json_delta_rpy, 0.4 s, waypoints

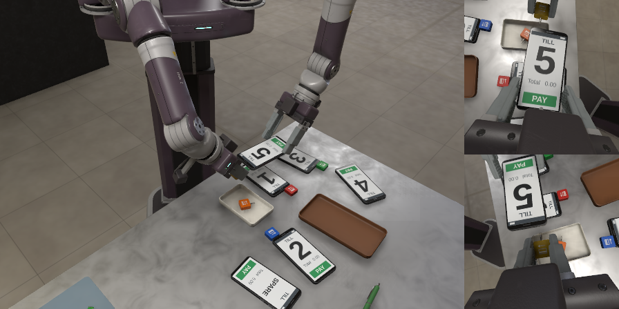R 491 119 953, -31 53 -79, 86 50 -1, 25. L 400 236 956, 30 -52 -80, -87 -50 0, 67. Camera 1180 5 1592, -76 11 -65, 13 99 1

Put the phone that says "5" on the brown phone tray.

{"right": {"position": {"x": -2.2, "y": 4.4, "z": 0.4}, "rotation": {"roll": 0.1, "pitch": 0.0, "yaw": -0.1}, "grip": 0.15}, "left": {"position": {"x": -0.1, "y": -0.2, "z": 0.5}, "rotation": {"roll": -0.1, "pitch": -0.1, "yaw": 0.0}, "grip": 0.59}}
